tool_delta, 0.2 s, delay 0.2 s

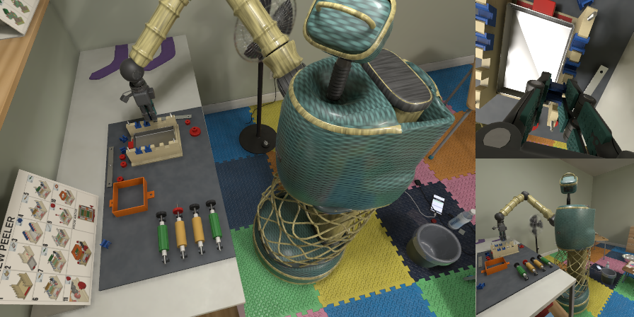R -423 862 882, 0 100 -1, -23 1 97, 23. Base. Camera 1012, -3 81 59, 100 4 0

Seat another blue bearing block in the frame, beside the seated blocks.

R495519520499500499489 B500500500
